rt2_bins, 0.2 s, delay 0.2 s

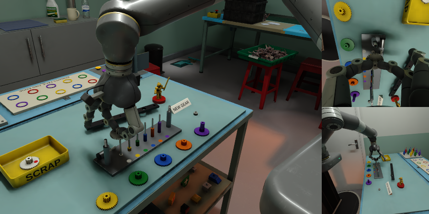R 538 205 104, 9 2 -100, 98 17 9, 8, tips 0 -17 157, 30 94 176, 0 14 159, -30 95 176. Base. Camera 34 471 493, 68 -55 -49, -62 -79 3

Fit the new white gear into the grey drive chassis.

0 128 128 121 128 128 128 255 128 128 128 128 128 128 128 128 128 128 128 128 128 128 128
